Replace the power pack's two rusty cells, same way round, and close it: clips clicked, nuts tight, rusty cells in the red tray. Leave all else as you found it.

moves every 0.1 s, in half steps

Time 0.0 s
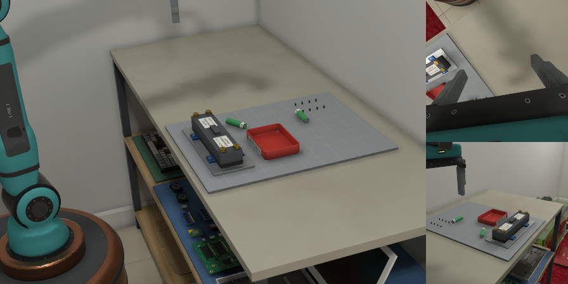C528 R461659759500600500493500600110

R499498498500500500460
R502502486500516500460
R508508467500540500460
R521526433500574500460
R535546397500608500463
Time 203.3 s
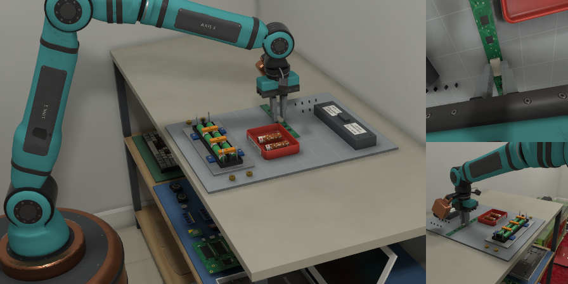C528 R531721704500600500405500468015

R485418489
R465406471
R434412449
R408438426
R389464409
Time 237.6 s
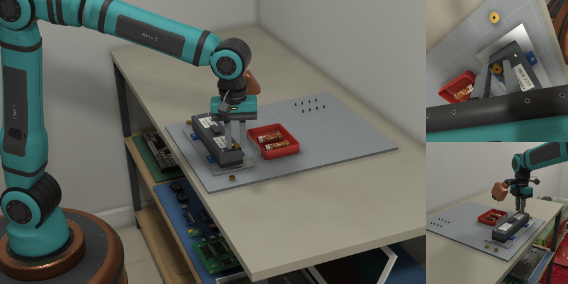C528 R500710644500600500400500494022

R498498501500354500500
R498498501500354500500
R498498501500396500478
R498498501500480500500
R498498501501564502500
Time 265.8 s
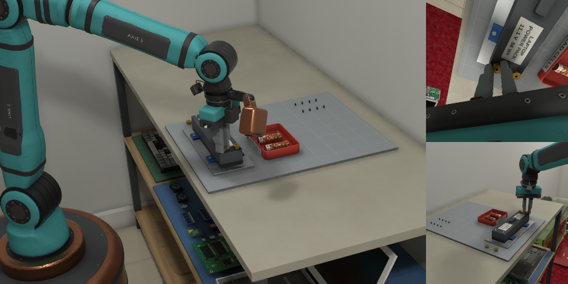C528 R492710641500600500557500582014

R498498501500646500500
R498498501500646500500
R498498501500646500500
R498498501500646500500
R498498501500646500500
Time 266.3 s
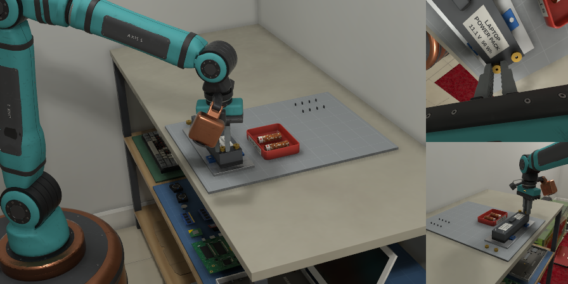C528 R492710641500600500599500484014

R498498501500644500500
R498498501500644500500
R498498501501644502500
R498498501501646502500
R498498501500642500500
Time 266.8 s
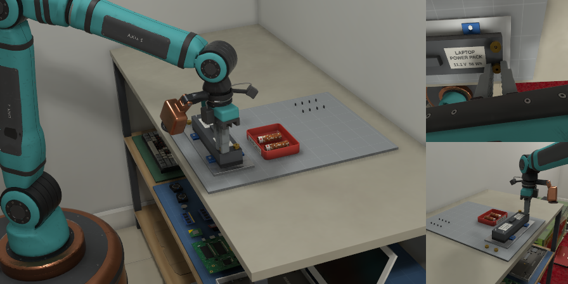C528 R492710641500600500539500408014

R498498501500610500500
hold
R498498501500528500500
hold
hold
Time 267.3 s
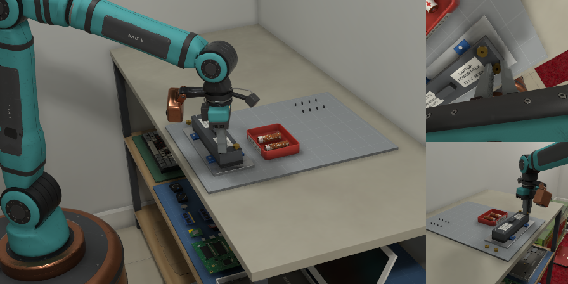C528 R492710641500600500491500400014

hold
hold
R498498501500454500510
R498498501500408500508
R498498501500372500500
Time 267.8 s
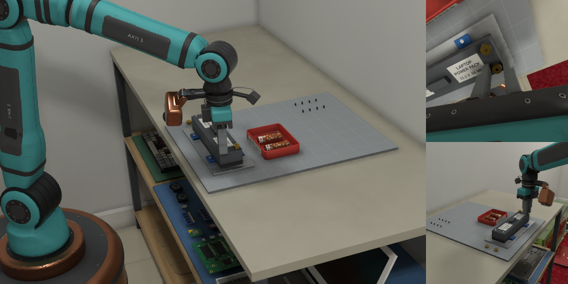C528 R492710641500600500510500400022

R498496501500360500500
R497496502500356500500
R497496502500354500500
R497498502500354500500
R498498501500354500500
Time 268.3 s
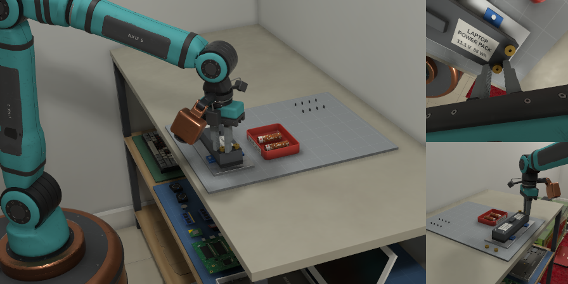C528 R492710641500600500593500463022

R498498501500354500500
R498498501499354498500
R498496501500356497500
R498496501500356497500
R498496501500356500500
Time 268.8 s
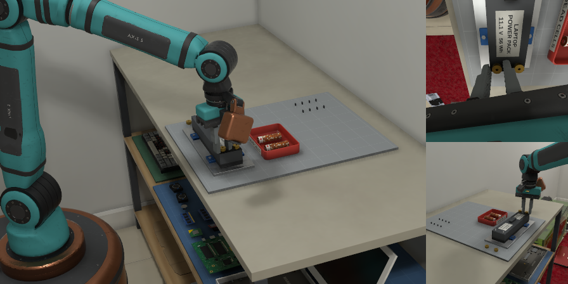C528 R492710641500600500581500559022

R498498501500354500500
R498498501500354500500
R498498501502354499500
R498498501502354499500
R498498501502356499500
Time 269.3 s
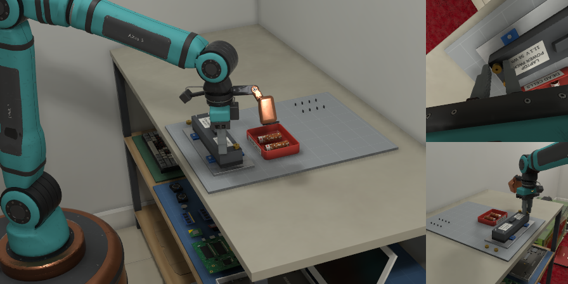C528 R492710641500600500502500600022

R498498501500356500500
R497496500500356500500
R497496502500354500500
R497496502502354499500
R498498501502354499500
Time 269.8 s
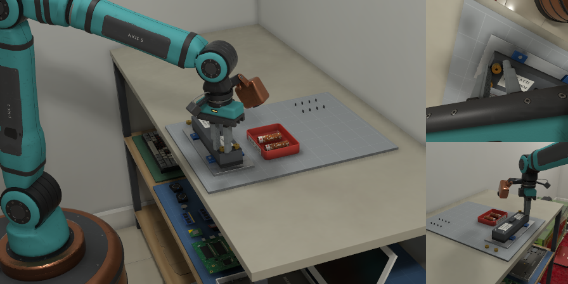C528 R492710641500600500411500546022

R498498501502354499500
R498498501500354500500
R498498501500356500500
R498498501500356500500
R498498501500356500500
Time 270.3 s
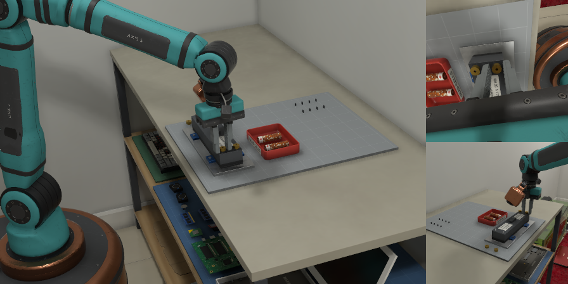C528 R492710641500600500414500449022

R498498501500396500478
R498496501500480500500
R498496501500564500500
R498496501500618500500
R498496501500638500500
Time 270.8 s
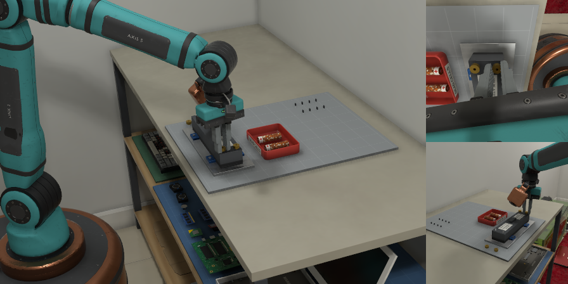C528 R492710641500600500410500457014

R498496501500644500500
R498496501500646500500
R498496501500646500500
R497496500500646500500
R497496500500644500500
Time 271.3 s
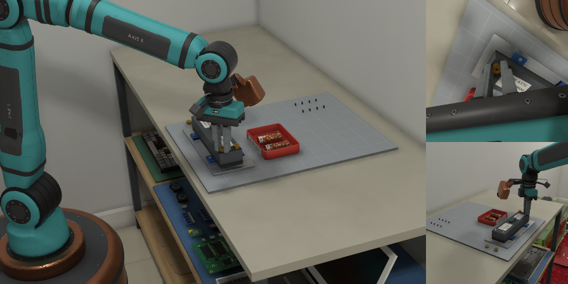C528 R492710641500600501411500545014

R497496500500644500500
R497496500498644501500
R496496501498646501500
R496496501498646501500
R497496502498646501500
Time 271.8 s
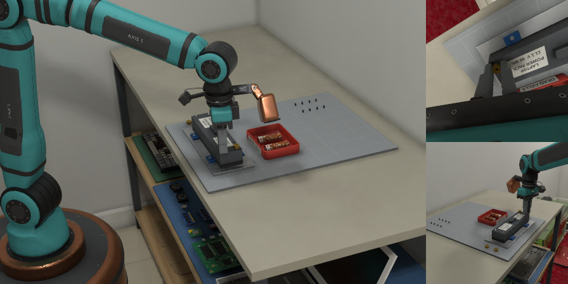C528 R492710641500600501500499600014

R497496502498644501500
R497496502498644501500
R497496502500646500500
R497496502500646500500
R497496502500646500500
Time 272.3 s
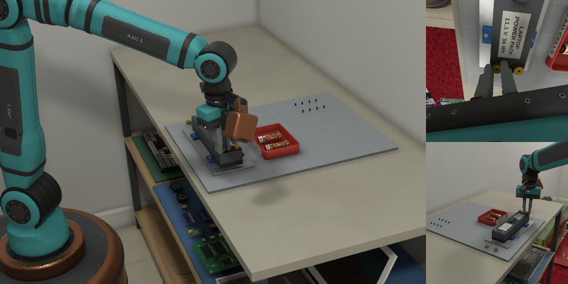C528 R492710641501600500585499552014

R497496502501644502500
R497496502501644502500
R497496502501644502500
R497496502501646502500
R497496502501646502500
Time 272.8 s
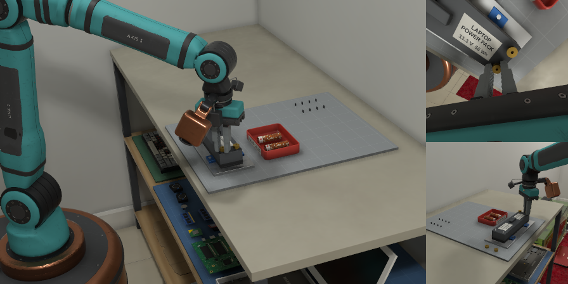C528 R492710641501600500590499456014

R497496502501646502500
R498496501501644502500
R498496501501644502500
R498496501501642502500
R498496501500610500500
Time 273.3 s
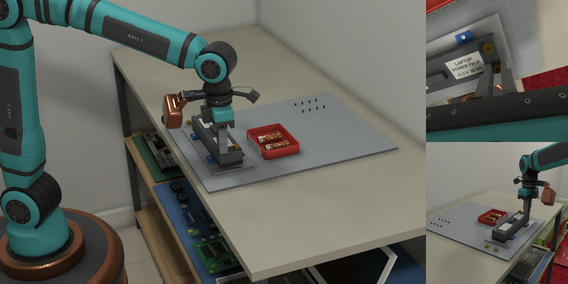C528 R492710641500600500511500401014

R498496501500566500500
hold
hold
hold
hold
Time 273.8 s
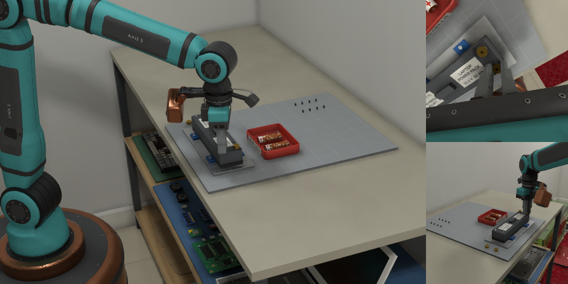C528 R492710641500600500492500400014

R498496501500454500510
R498496501500408500508
R498496501500370500500
R498498501500358500500
R498498501500354500500
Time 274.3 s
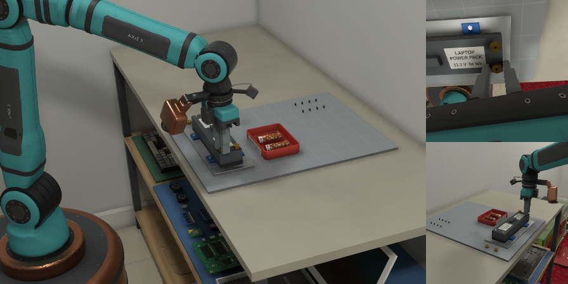C528 R492710641500600500556500417022

R498498501500352500500
R498498501500352500500
R497498502500352500500
R497498502499352498500
R497498502499352498500
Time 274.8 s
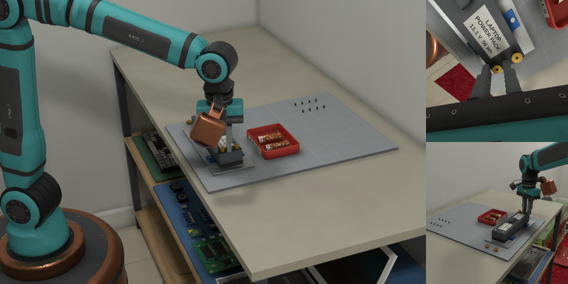C528 R492710641500600500600500506022

R498496501500352497500
R498496501500354500500
R498496501500354500500
R498498501500354500500
R498498501502352499500
